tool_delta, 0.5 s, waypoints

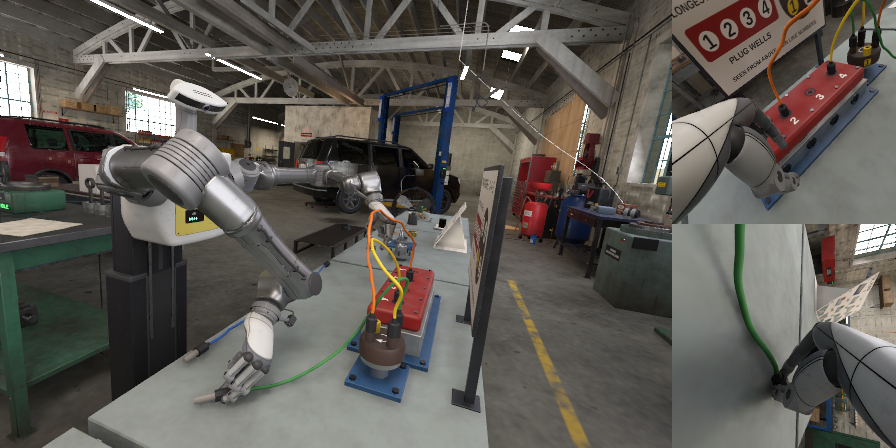R -176 446 562, -61 74 -30, 44 0 -90, 1, tips 17 38 133, 17 63 134, 7 47 72, -11 44 64. L 159 265 1113, -18 98 -12, -75 -6 66, 23, tips 14 -23 134, 16 -78 135, 7 -47 80, -11 -44 71. Base. Camera 461, 1 18 98, 100 -8 0

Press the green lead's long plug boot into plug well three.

R489496471499506500499t502528487i505472486m500501496r500502497 L500500500500500500501t500500500i500500500m500500500r500500500 B500500500
